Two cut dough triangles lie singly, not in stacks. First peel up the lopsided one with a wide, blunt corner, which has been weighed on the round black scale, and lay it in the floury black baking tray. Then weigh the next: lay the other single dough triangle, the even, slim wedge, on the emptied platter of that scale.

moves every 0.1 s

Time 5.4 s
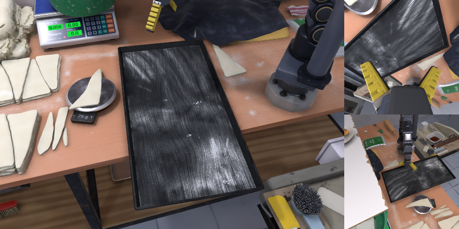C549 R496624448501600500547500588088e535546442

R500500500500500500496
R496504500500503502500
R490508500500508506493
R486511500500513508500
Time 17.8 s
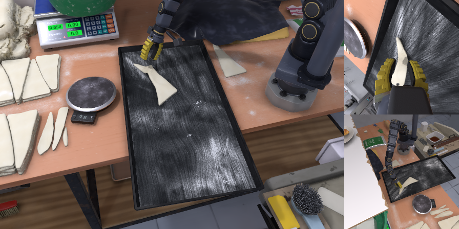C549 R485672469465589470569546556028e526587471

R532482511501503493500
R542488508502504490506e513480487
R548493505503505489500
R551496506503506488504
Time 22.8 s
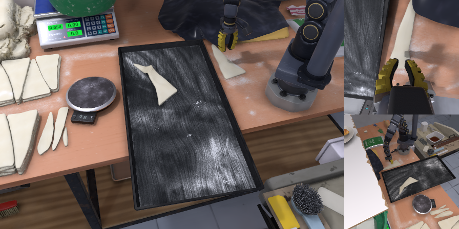C549 R554665477504599489590501543016e544571465

R496483497
R499496499500499500500
hold
hold
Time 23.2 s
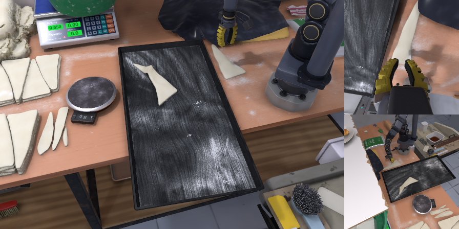C549 R553661477504599490588501547016e544568459

R501508500500501500511
R502517501499501499530
R502524501499502499500
R502526501499502499514
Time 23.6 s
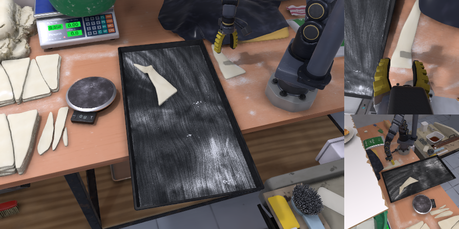C549 R554669477505599489589501545054e543573465

R503524501499502499500
R502520501499502499500
R501512501
hold
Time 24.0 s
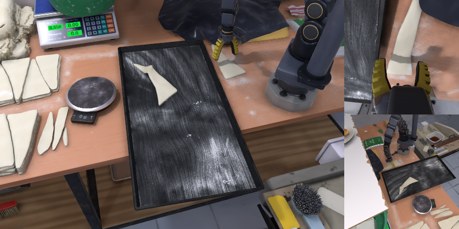C549 R554676477506599487590500543061e542579473

hold
hold
R500500500500501500494
R500502500500502500500
R499505501500504500500
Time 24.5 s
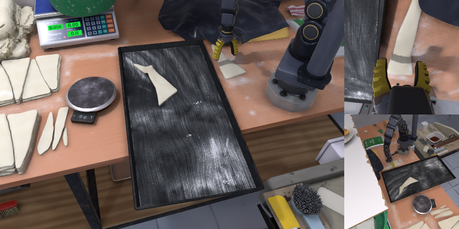C549 R554676477506599487591500542056e542579474

R499506502500505500500e499506503
R500505502500505500500
R500505501500504500500
R499506501
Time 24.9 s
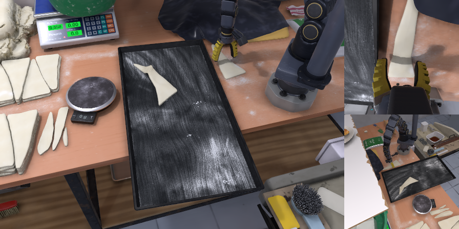C549 R554678478505599487594500535056e542582476

R499506501
R500505500
R500505500
R500506500
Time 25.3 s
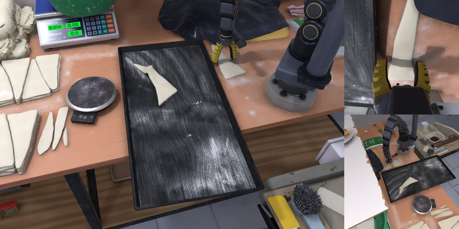C549 R554681478505599487594500535056e542584478

R500506500
R500506500
R501506500
R500500500
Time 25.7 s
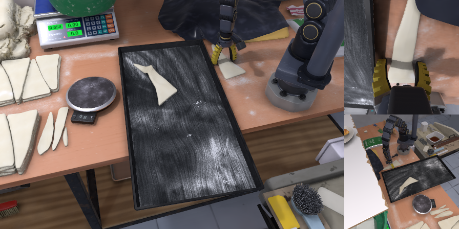C549 R554683478505599487594500535057e542585480

hold
R500500500
hold
hold
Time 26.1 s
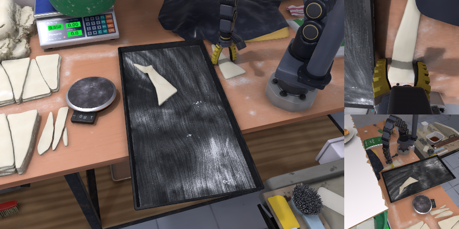C549 R554682478505599487594500535056e542585480

hold
R500500500500500500460
R500500500500501500460
R500500500500501500460
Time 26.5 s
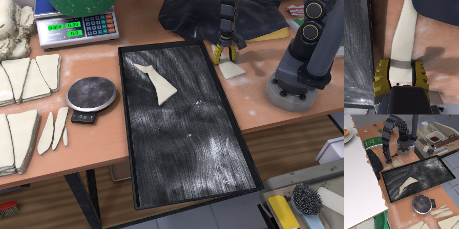C549 R555682478506599487594499534040e542585479

R498501499499500501467
hold
R497503499
R497501499
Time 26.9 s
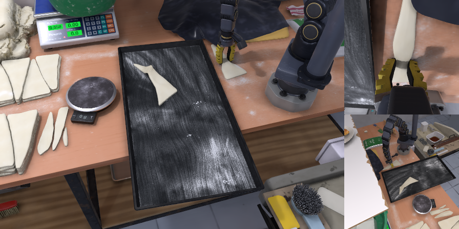C549 R555682478506599487594499535023e543585479

R497493497499500501494
R498482496
R499470495500499501500
R498463494501497501500
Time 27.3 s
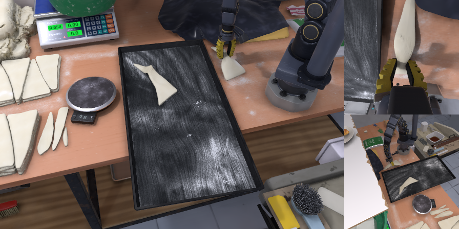C549 R554673476504599487593501536018e543578473

R494458492501493501500
R488455491502490501508e502471445
R480455488503486502500e503475442
R473459484503484503500e504479446
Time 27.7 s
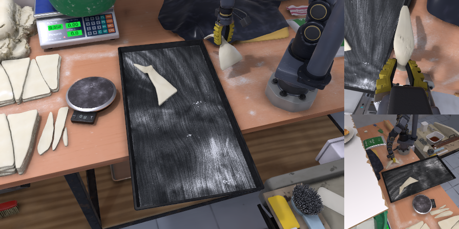C549 R547654472503600492586502551018e544565451

R466471477502484504500e502487454
R460484471502485505500
R456492469501487505500
R456497468501489505500
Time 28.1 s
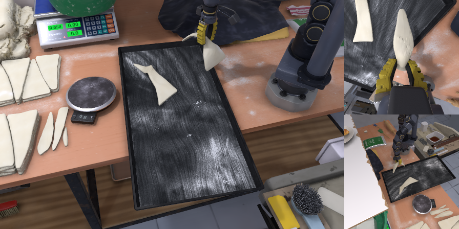C549 R532647461499600494575505566018e544561433

R456500467501489505500
R456500467501489505500e492508476
R457500467501489505500e491506482
R457500468501489505500e489503489
